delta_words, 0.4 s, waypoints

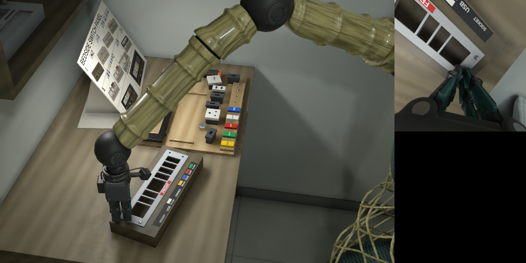R -199 1022 850, -1 100 -1, 3 -1 -100, 7. Base. Camera 1868, 0 65 76, 100 0 0

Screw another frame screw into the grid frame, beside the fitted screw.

R right 4 down 2 away 6 cw 49 close 7 B500500500
